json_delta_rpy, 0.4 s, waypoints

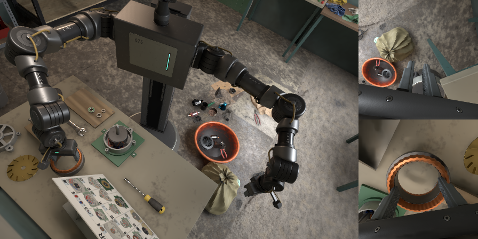R 615 -173 126, 0 0 -100, 34 -94 0, 74. L 479 619 75, 1 -1 -100, 51 -86 1, 17. Base. Camera 858 215 973, -58 -1 -81, -27 95 18

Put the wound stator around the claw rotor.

{"right": {"position": {"x": -34.8, "y": 24.2, "z": 58.9}, "rotation": {"roll": 0.0, "pitch": -0.1, "yaw": -0.1}, "grip": 0.75}, "left": {"position": {"x": -0.5, "y": 0.2, "z": -0.1}, "rotation": {"roll": 0.0, "pitch": -0.1, "yaw": 0.0}}, "base": {"forward": 0.1, "left": 0.0, "turn_left": 0.0}}
